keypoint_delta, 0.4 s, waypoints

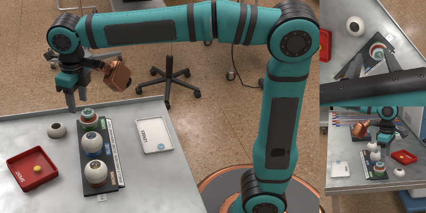R -229 691 862, 0 100 0, 34 0 94, 50. Camera 1655, 1 63 78, 100 -1 0

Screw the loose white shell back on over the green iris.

R429549485496500479504500520
